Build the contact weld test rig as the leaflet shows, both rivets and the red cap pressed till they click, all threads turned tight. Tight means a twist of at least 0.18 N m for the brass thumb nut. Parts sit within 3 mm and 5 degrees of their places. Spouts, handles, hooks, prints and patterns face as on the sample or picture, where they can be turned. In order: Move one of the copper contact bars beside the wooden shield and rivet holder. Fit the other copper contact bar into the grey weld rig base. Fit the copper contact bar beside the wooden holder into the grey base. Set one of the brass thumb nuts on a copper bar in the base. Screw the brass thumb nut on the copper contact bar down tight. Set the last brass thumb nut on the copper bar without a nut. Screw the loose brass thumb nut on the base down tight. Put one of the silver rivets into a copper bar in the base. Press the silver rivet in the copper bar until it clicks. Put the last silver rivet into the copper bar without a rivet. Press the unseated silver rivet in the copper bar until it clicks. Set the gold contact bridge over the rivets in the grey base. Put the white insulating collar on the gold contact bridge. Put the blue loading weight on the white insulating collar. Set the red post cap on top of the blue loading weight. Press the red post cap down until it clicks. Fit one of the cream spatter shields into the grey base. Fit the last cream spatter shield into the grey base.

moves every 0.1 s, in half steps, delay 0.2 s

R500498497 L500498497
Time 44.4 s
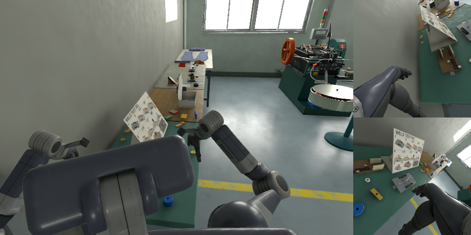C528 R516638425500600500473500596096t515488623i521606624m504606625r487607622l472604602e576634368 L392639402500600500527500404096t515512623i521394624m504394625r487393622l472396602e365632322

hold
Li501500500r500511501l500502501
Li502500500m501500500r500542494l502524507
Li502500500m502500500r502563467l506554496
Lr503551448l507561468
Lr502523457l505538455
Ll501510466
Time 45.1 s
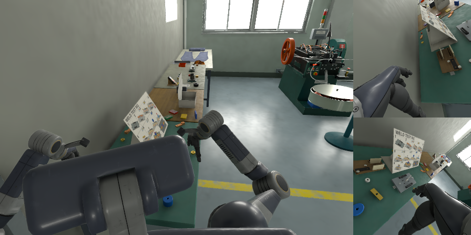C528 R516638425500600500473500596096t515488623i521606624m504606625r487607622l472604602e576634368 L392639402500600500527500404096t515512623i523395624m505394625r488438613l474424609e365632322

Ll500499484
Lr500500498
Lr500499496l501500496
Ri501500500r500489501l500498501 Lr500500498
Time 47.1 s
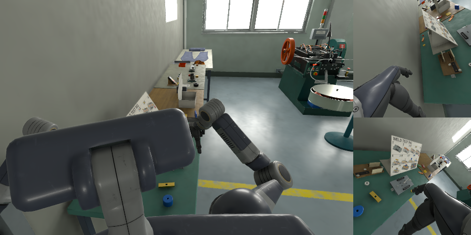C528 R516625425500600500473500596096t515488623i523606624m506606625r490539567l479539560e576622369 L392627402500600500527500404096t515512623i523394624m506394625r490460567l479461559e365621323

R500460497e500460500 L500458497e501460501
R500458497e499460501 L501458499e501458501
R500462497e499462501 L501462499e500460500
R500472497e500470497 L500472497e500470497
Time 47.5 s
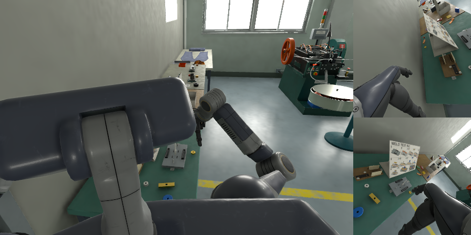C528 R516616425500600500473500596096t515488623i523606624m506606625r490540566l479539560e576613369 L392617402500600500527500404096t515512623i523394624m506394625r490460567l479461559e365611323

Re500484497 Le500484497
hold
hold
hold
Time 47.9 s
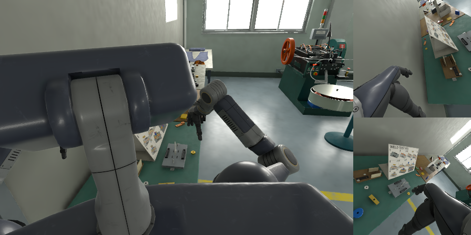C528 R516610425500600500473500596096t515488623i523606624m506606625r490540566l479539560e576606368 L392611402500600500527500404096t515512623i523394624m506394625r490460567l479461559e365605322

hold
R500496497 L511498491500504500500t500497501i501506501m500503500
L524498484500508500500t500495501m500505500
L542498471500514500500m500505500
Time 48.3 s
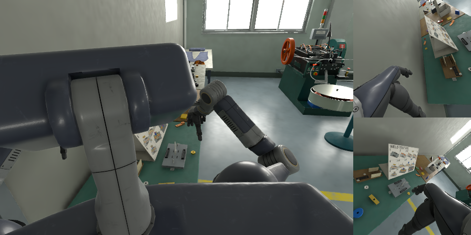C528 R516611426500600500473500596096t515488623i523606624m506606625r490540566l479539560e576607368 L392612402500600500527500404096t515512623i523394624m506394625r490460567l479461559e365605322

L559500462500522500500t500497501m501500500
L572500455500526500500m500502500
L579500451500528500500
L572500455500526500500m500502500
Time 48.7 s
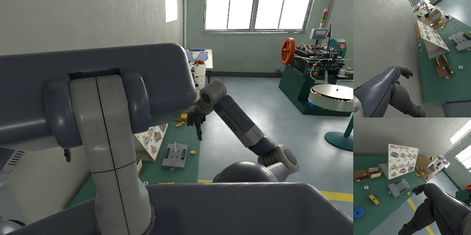C528 R516611425500600500473500596096t515488623i523606624m506606625r490540566l479539560e576607368 L401612397500600500516500401093t515507624i524401625m506398625r490460567l479461559e365607322

L558500464500520500500e504502507
L541500475499514499500
L527500481499510499500
L515498487501506499500
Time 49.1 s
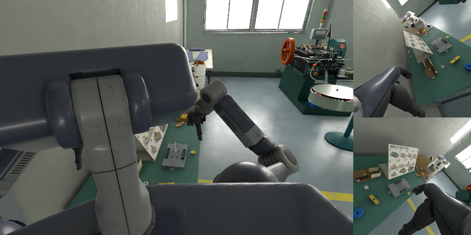C528 R516611425500600500473500596096t515488623i523606624m506606625r490540566l479539560e576607368 L416612388499600500498500400092t515507625i524401625m506400625r490460567l479461559e367609323

L507498493501504499500
hold
hold
hold
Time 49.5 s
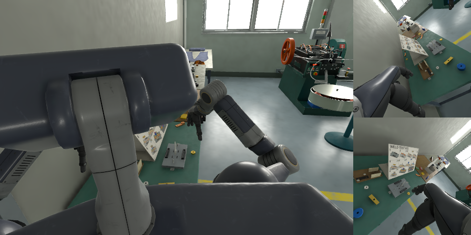C528 R516611426500600500473500596096t515488623i523606624m506606625r490540566l479539560e576607368 L420612386500600500492501400092t515507625i524401625m506400625r490460567l479461559e367609324

hold
L501498496
hold
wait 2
B500498500
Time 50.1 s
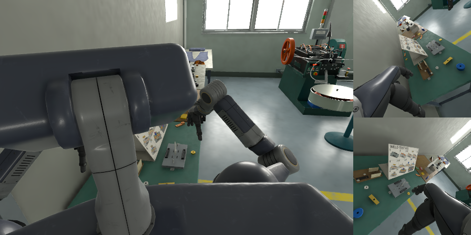C528 R516610425500600500473500596096t515488623i523606624m506606625r490540566l479539560e576607368 L421612385500600500492500400091t515507625i524401625m506400625r490460567l479461559e367609324

B499492502
B499484504
L506498497 B498476505
B498468507
B497460509
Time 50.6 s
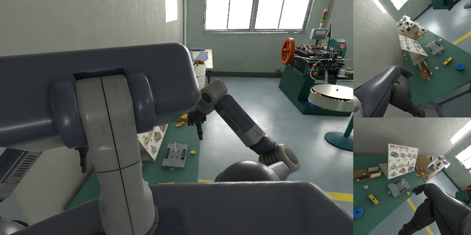C528 R517610426500600500473500596096t515488623i523606624m506606625r490540566l479539560e579607369 L422612385501600500493500400091t515507625i524401625m506400625r490460567l479461559e370609324

B497454510
B496448511
B496443512
B496439513
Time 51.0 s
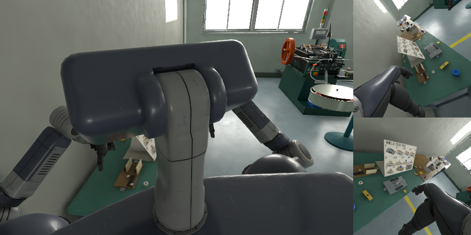C528 R531610430500600500470500596096t515488623i523606624m506606625r490540566l479539560e593607375 L437612387501600500495500400091t515507625i524401625m506400625r490460567l479461559e386609325

B496437514
B495435515
B495434515
B496433514
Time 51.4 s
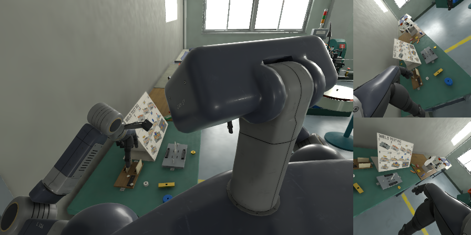C528 R550610438500600500467500594096t515488623i523606624m506606625r490540566l479539560e615606385 L458612391500600500499500400091t515507625i524401625m506400625r490460567l479461559e410609326

B496434514
B496437514
B496441513
B496445512
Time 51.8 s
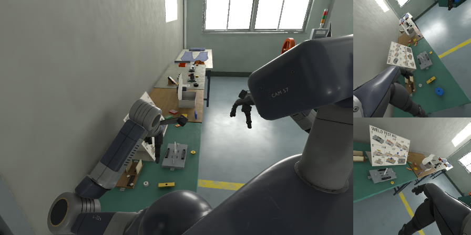C528 R572610447500600500462500593096t515488623i523606624m506606625r490540566l479539560e639606397 L482612396500600500504500400091t515507625i524401625m506400625r490460567l479461559e436609329

B496450511
B496456510
B497462508
B498470506
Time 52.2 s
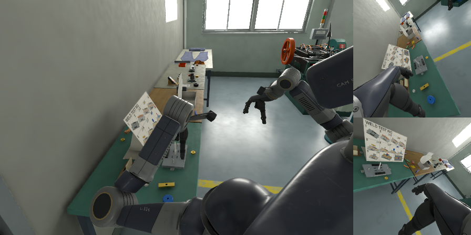C528 R590611455500600499459500591096t515488623i523606624m506606625r490540566l479539560e658607408 L502612401500600500507500400091t515507625i524401625m506400625r490460567l479461559e459609332

B498478505
B499486503
B500493502
L496498496500500500500 B503496501
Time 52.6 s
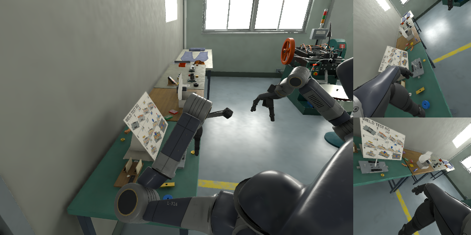C528 R600611460500600499457500590096t515488623i523606624m506606625r490540566l479539560e669606414 L514612404500600500509500400091t515507625i524401625m506400625r490460567l479461559e471609334

L497500497 B508493503
B515487505
B522481507
B528476509
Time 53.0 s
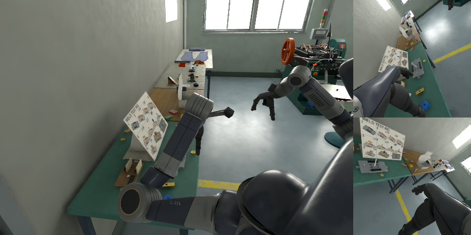C528 R600610462500600500456500590096t515488623i523606624m506606625r490540566l479539560e671606417 L514612405500600500510500401092t515507625i524401625m506400625r490460567l479461559e473609336

B534471511
B539466513
B543463514
B546461516
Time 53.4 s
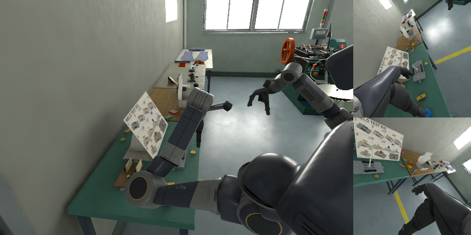C528 R601611478500600500454500589096t515488623i523606624m506606625r490540566l479539560e671607434 L516612419500600500513500401091t515507625i524401625m506400625r490460567l479461559e476609348

B548458516
B550456517
B552455517
B553455518
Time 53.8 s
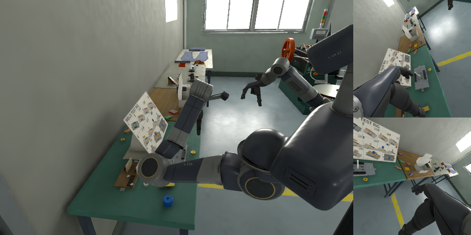C528 R599610503500600500450500587096t515488623i523606624m506606625r490540566l479539560e672607463 L517612440500600500517500402092t515507625i524401625m506400625r490460567l479461559e481609368

B552456517
B551457517
L500498494 B549459516
B545461515
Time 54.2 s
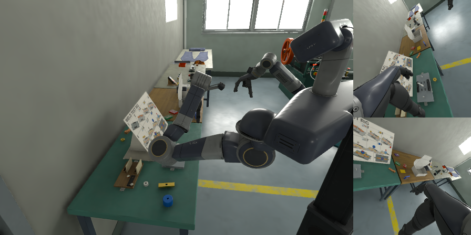C528 R597611533500600499445500584096t515488623i523606624m506606625r490540566l479539560e672607497 L518612466500600500523500403091t515507625i524401625m506400625r490460567l479461559e486609391

B541464514
B537468513
B532473511
B526477508
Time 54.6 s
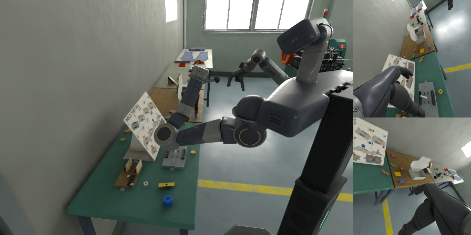C528 R593611559500600499442500581096t515488623i523606624m506606625r490540566l479539560e670607526 L518612488500600500527500404091t515507625i524401625m506400625r490460567l479461559e489609412

B520482506
B514488505
B507494503
B503499501
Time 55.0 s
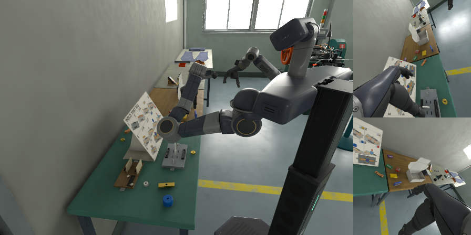C528 R590611574500600499439501580096t515488623i523606624m506606625r490540566l479539560e668606543 L517612501500600500530500405091t515507625i524401625m506400625r490460567l479461559e490609424

B506502501
B513504502
B521506503
B529508504
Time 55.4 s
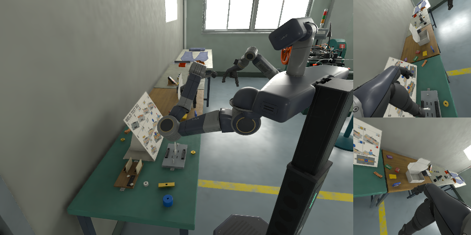C528 R589610576500600500439500579096t515488623i523606624m506606625r490540566l479539560e666606546 L516612502500600500530500405091t515507625i524401625m506400625r490460567l479461559e490609426

B535509505
B540510506
B544512507
B548514507
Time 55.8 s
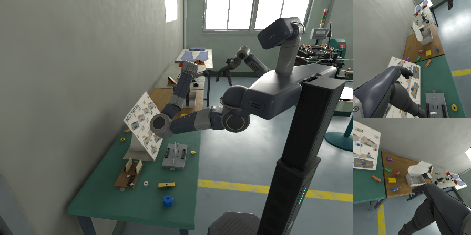C528 R577611584500600499438500578096t515488623i523606624m506606625r490540566l479539560e655607554 L505612509500600500531500405092t515507625i524401625m506400625r490460567l479461559e480609432

B551514507
B554515508
B555515509
B556516508
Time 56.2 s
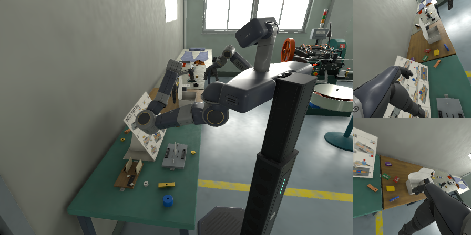C528 R557610595500600500436500577096t515488623i523606624m506606625r490540566l479539560e635607568 L486612520500600500533500406092t515507625i524401625m506400625r490460567l479461559e462609442

B555515508
B554515508
B551514508
B547513507
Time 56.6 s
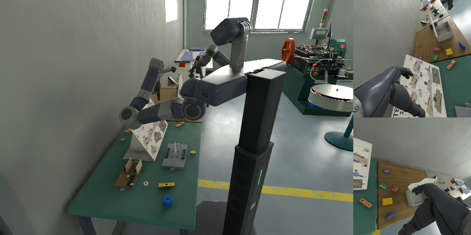C528 R531611609500600500434500575096t515488623i523606624m506606625r490540566l479539560e611607583 L463612532500600500536500407091t515507625i524401625m506400625r490460567l479461559e442609453

B543512506
B539511506
B533509505
B526507504
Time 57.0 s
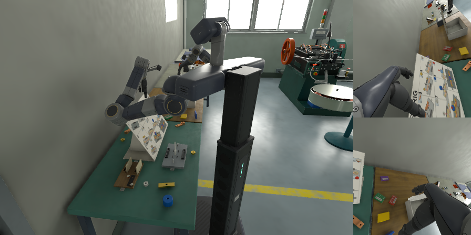C528 R510611620500600500433500574096t515488623i523606624m506606625r490540566l479539560e590607596 L443612541500600500538500407091t515507625i524401625m506400625r490460567l479461559e423609463

B520506503
B513504502
B506501501
hold
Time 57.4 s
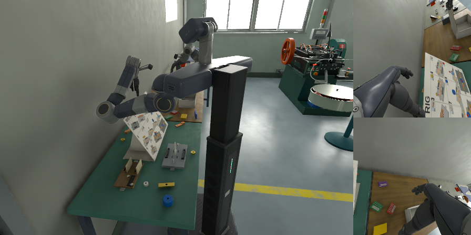C528 R497611627500600500432501573096t515488623i523606624m506606625r490540566l479539560e578606604 L431612547500600500539500408091t515507625i524400625m506400625r490460567l479461559e413609468

hold
hold
hold
hold
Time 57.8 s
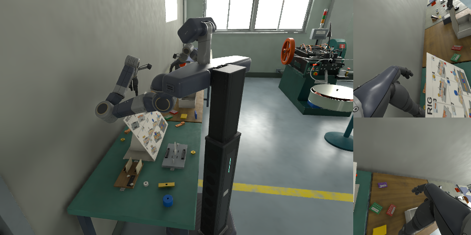C528 R496610627500600500432500573096t515488623i523606624m506606625r490540566l479539560e576606605 L431612547500600500539500408091t515507625i524401625m506400625r490460567l479461559e412609468

hold
hold
hold
hold
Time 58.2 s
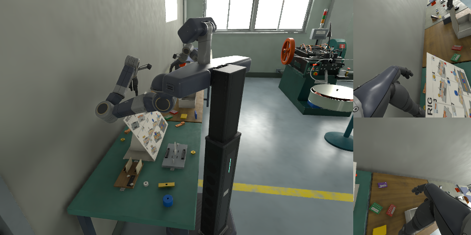C528 R496611627500600500432500573096t515488623i523606624m506606625r490540566l479539560e576607605 L430612547500600500539500408091t515507625i524401625m506400625r490460567l479461559e412609468

L491496492
L480496480500502500500
L466506464500506500500
L454520447499512501500
